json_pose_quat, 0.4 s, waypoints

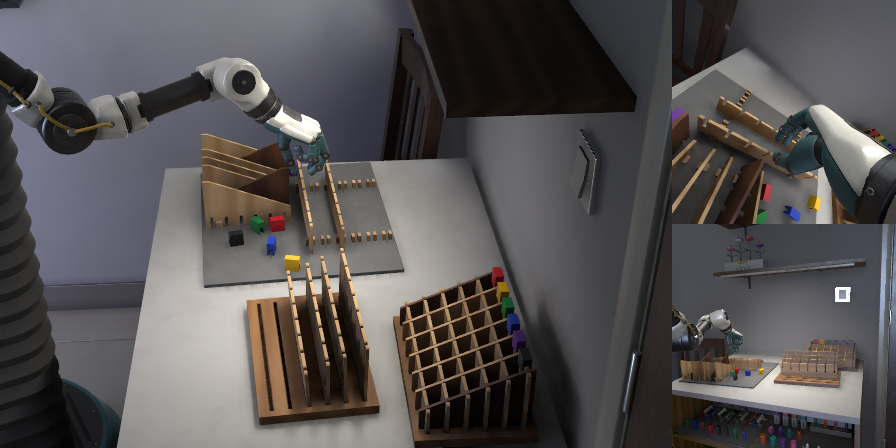R 625 -296 118, 3 -1 -100, 92 -39 4, 16, tips 15 32 125, 24 62 126, 7 62 125, -10 40 66, -22 39 59. Base. Camera -126 -1859 1067, 40 75 -53, 88 -47 -1
{"arm": {"position": [0.625, -0.296, 0.118], "rotation": [0.015, 0.835, 0.550, 0.011], "gripper": 0.016, "thumb": [0.015, 0.032, 0.125], "index": [0.024, 0.062, 0.126], "middle": [0.007, 0.062, 0.125], "ring": [-0.010, 0.040, 0.066], "little": [-0.022, 0.039, 0.059]}, "base": [0.000, 0.000, 0.000]}

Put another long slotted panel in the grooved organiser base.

{"arm": {"position": [0.626, -0.298, 0.072], "rotation": [0.023, 0.837, 0.546, 0.011], "thumb": [0.015, 0.031, 0.124], "index": [0.024, 0.063, 0.126], "ring": [-0.010, 0.041, 0.066], "little": [-0.021, 0.039, 0.059]}}
